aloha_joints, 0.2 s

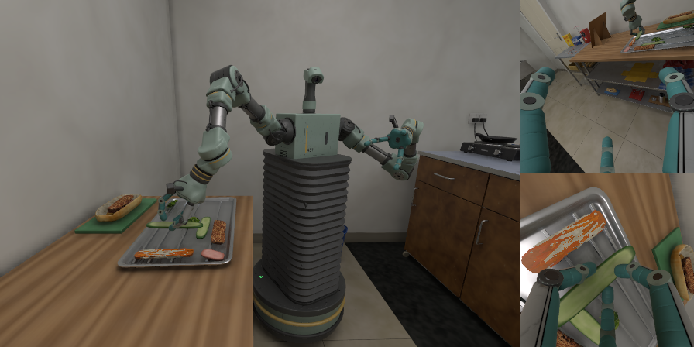R joints -36 133 -25 90 -91 56 -12, 321 -717 80, -22 -51 -83, -96 -3 28, 32, tips 0 -26 147, 17 10 144, -22 14 147. L joints 43 38 -14 131 -109 82 -114, 421 71 255, 24 -93 -27, -95 -28 12, 142, tips 0 82 147, 71 -41 147, -71 -41 147. Torso joints 273. Base. Camera 1025 -805 389, -85 46 -24, 47 88 1
[0.743, 0.658, -0.243, 2.290, -1.907, 1.426, -1.984, 1.00, 0.000, 0.082, 0.147, 0.071, -0.041, 0.147, -0.071, -0.041, 0.147, -0.621, 2.324, -0.436, 1.569, -1.594, 0.976, -0.210, 0.22, 0.000, -0.026, 0.147, 0.017, 0.010, 0.144, -0.022, 0.014, 0.147, 0.273, 0.000, 0.000, 0.000]

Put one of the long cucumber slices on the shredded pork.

[0.743, 0.658, -0.243, 2.290, -1.907, 1.426, -1.984, 1.00, 0.000, 0.082, 0.147, 0.071, -0.041, 0.147, -0.071, -0.041, 0.147, -0.592, 2.327, -0.457, 1.588, -1.603, 0.967, -0.218, 0.12, 0.000, -0.021, 0.145, 0.017, 0.010, 0.144, -0.018, 0.007, 0.145, 0.273, 0.000, 0.000, 0.000]
